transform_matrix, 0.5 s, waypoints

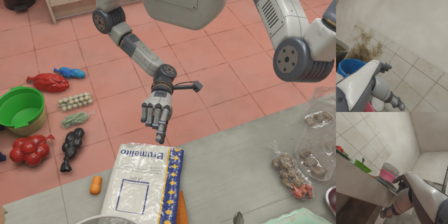R 373 81 770, 84 25 -48, 45 14 88, 59, tips 15 -4 125, 15 97 126, 6 43 75, -10 40 66, -21 39 60. L 378 547 1317, 94 30 -17, 25 -93 -27, 96, tips 15 12 123, 21 -106 124, 4 -106 125, -13 -107 122, -28 -104 102. Camera 757 275 1459, -55 -24 -80, -40 92 0
right matrix: -0.291 0.454 0.842 0.373 0.957 0.140 0.255 0.081 -0.002 0.880 -0.475 0.770; gripper: 0.059; thumb: 0.015 -0.004 0.125; index: 0.015 0.097 0.126; middle: 0.006 0.043 0.075; ring: -0.010 0.040 0.066; little: -0.021 0.039 0.060
left matrix: 0.237 0.247 0.939 0.378 -0.209 -0.931 0.298 0.547 0.949 -0.267 -0.170 1.317; gripper: 0.096; thumb: 0.015 0.012 0.123; index: 0.021 -0.106 0.124; middle: 0.004 -0.106 0.125; ring: -0.013 -0.107 0.122; little: -0.028 -0.104 0.102

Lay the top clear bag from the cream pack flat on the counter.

right matrix: -0.290 0.306 0.907 0.380 0.957 0.097 0.273 0.071 -0.004 0.947 -0.321 0.793; gripper: 0.029; thumb: 0.015 0.016 0.125; index: 0.015 0.075 0.126; middle: 0.007 0.043 0.074; ring: -0.010 0.041 0.066; little: -0.021 0.039 0.059
left matrix: 0.238 0.247 0.939 0.378 -0.209 -0.932 0.298 0.547 0.949 -0.267 -0.170 1.317
